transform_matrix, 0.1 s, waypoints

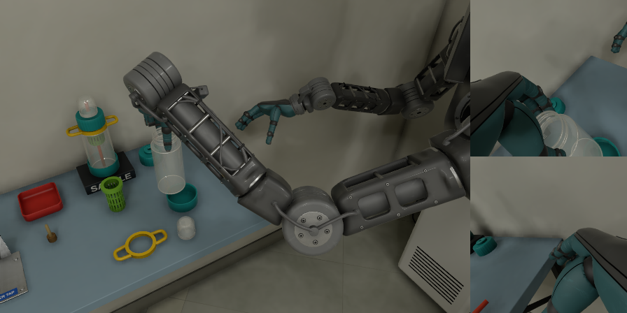R 557 -12 24, 29 76 -58, 94 -35 0, 96, tips 15 -12 123, 21 106 124, 4 106 125, -13 107 122. L 643 305 204, 1 1 -100, -64 77 0, 44, tips 15 -16 124, 24 -74 125, 6 -76 125, -10 -43 56. Base. Camera 231 874 727, 31 -70 -65, -92 -40 0
right matrix: 0.201 0.937 0.286 0.557 0.543 -0.350 0.764 -0.012 0.815 0.002 -0.579 0.024; gripper: 0.096; thumb: 0.015 -0.012 0.123; index: 0.021 0.106 0.124; middle: 0.004 0.106 0.125; ring: -0.013 0.107 0.122
left matrix: -0.770 -0.638 0.006 0.643 -0.638 0.770 0.006 0.305 -0.009 0.001 -1.000 0.204; gripper: 0.044; thumb: 0.015 -0.016 0.124; index: 0.024 -0.074 0.125; middle: 0.006 -0.076 0.125; ring: -0.010 -0.043 0.056
base: 0.000 0.000 0.000

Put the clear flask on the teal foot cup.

right matrix: 0.201 0.937 0.286 0.556 0.543 -0.350 0.763 -0.013 0.815 0.002 -0.579 0.023
left matrix: -0.763 -0.646 -0.004 0.620 -0.646 0.763 0.003 0.298 0.001 0.005 -1.000 0.163; gripper: 0.030; thumb: 0.017 -0.038 0.120; index: 0.023 -0.064 0.123; middle: 0.006 -0.064 0.122; ring: -0.010 -0.042 0.056
